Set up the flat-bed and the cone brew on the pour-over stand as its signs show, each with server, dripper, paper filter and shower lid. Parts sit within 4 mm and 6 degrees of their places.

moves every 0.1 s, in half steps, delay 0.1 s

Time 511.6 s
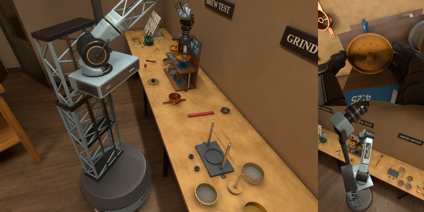C539 R552667613499600500500500600113t500428675i530557678m500565678r470558678e508529532

R500500500t500495500i500509500m500506500r500509500
Rt500494500i500513500m500509500r500513500
Rt500494500i500514500m500510500r500513500
Rt500497500m500506500
Rt500500501m500502500
Rm500499500
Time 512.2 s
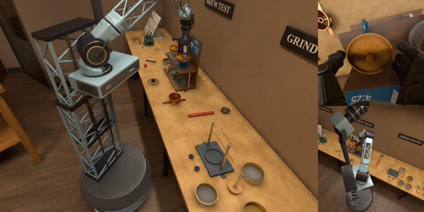C539 R552667613499600500500500600130t500422676i530573678m500576678r470573678e508529532

Rt500501500r500501500
R500494498t500501500
R500488498m500499500
R500474500
R498458500
R487444496t500497500i500504500m500503500r500504500
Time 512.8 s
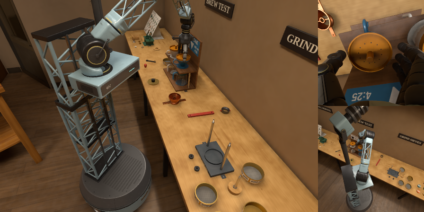C539 R552663613499600500501500600128t500423676i530574678m500574678r470574678e507526530

R468436488t500494500i500507500m500506500r500507500
R443434481
R421436478
R406444474
R402452474
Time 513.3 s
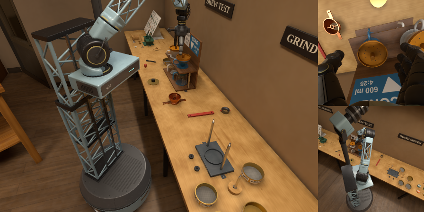C539 R538646609499600501500499600139t500418676i530581678m500580678r470581678e494509523

R415464479
R437478484
R464490490
R487496496
hold
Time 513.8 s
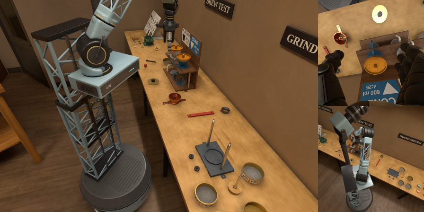C539 R521639604499600501500499600140t500417676i530581678m500580678r470581678e485500519

R500500500
hold
hold
hold
hold
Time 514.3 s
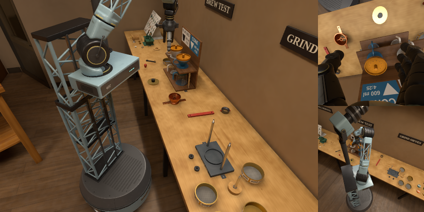C539 R521640604499600500500500600140t500417676i530581678m500580678r470581678e486501519

hold
hold
hold
hold
hold
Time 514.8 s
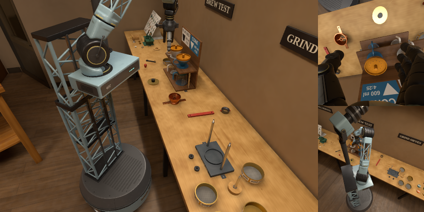C539 R521640604499600500500500600140t500417676i530581678m500580678r470581678e486501519

done
